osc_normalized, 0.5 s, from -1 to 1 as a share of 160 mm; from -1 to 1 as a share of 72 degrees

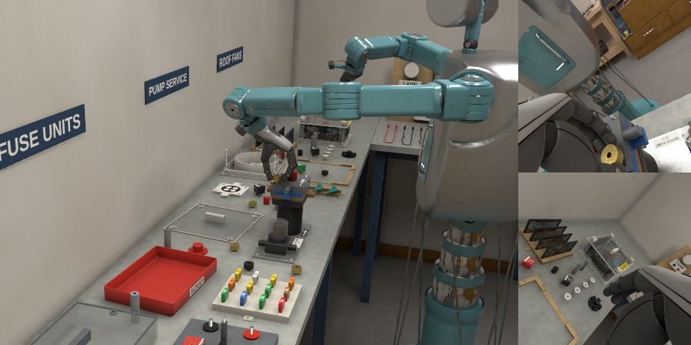R 427 -361 270, 0 0 -100, 26 -97 0, 96, tips 15 -12 123, 24 105 124, 6 106 125. L 514 242 180, -1 -1 -100, 93 36 -1, 22, tips 15 -28 125, 24 -65 125, 6 -65 125. Base. Camera 166 1733 699, 25 -92 -32, -96 -27 4

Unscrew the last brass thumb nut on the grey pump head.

[0.000, 0.000, 0.000, 0.000, 0.000, 0.000, -1.00, 0.000, 0.000, 0.000, 0.000, 0.000, 0.000, 0.000, 0.000, 0.000, 0.001, 0.000, -0.002, 0.001, -0.002, 0.055, 0.94, 0.009, -0.079, -0.021, -0.004, 0.015, -0.007, 0.001, 0.054, -0.012, 0.000, 0.000, 0.000]
